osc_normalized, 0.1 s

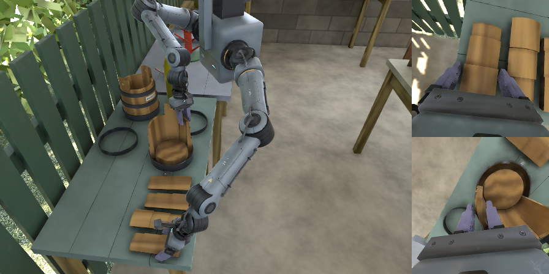R 283 165 177, -4 11 -99, 96 26 -1, 29. L 537 616 21, 48 -29 -83, -52 -85 0, 86. Base. Camera 596 1142 970, -30 -69 -66, -92 40 -1

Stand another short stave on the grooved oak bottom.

[0.000, 0.000, 0.000, 0.000, 0.000, 0.000, 0.37, 0.000, 0.000, 0.000, 0.000, 0.000, 0.000, -0.39, 0.000, 0.000, 0.000]
